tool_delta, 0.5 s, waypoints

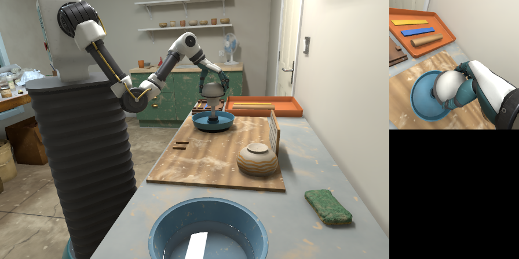R 69 227 1062, 0 100 -1, 99 0 13, 87, tips 15 -5 124, 21 96 126, 3 98 125, -12 93 122, -28 94 107. Base. Camera 412, -2 36 93, 100 5 0

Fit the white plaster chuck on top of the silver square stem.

R500500502500500484485t500529501i499484501m500491500r500496500l500500501 B500500500
